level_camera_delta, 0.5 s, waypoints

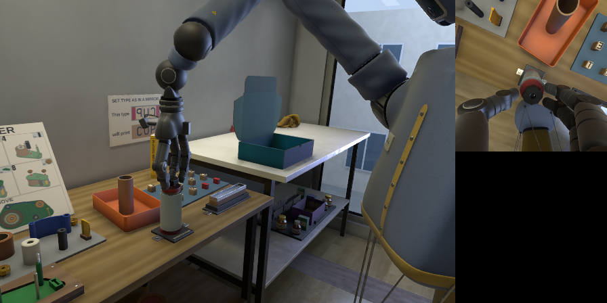R -135 279 787, 0 100 0, 27 0 96, 45, tips 0 -34 176, 15 33 178, -15 33 178. Camera 438, 1 25 97, 100 -5 0

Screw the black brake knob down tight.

R504499500500394500493t500503500i500496500m500496500
